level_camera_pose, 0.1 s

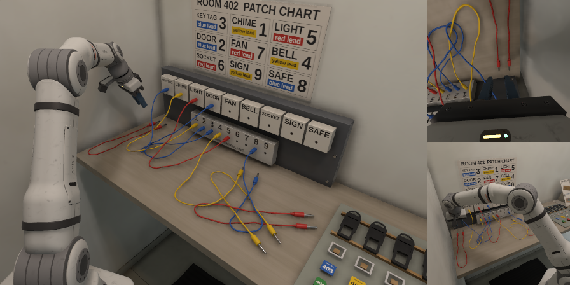R -276 464 1020, 30 91 30, -69 -1 72, 26. Camera 608, 1 53 85, 100 -2 0
R431616505530591530431499572026

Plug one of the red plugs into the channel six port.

R432618506530591530431499573020
